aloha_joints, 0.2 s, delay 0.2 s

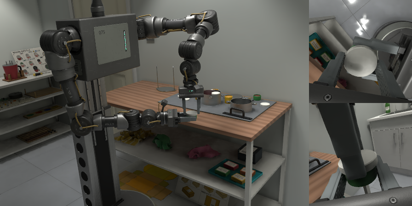R joints -1 -5 -46 91 9 -4 -5, 476 135 925, 80 60 -1, 60 -80 0, 45. L joints 95 17 -115 107 -65 -2 -54, 470 132 951, 0 -1 -100, -80 -60 0, 53. Torso joints 827. Base. Camera 1183 -969 1438, -61 72 -32, 77 63 -7
[1.661, 0.298, -2.012, 1.872, -1.143, -0.039, -0.947, 0.48, -0.015, -0.087, -0.800, 1.589, 0.156, -0.067, -0.080, 0.41, 0.827, 0.000, 0.000, 0.000]

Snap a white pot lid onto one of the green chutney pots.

[1.637, 0.293, -2.025, 1.855, -1.133, -0.062, -0.957, 0.37, -0.015, -0.089, -0.802, 1.600, 0.155, -0.066, -0.081, 0.35, 0.827, 0.000, 0.000, 0.000]
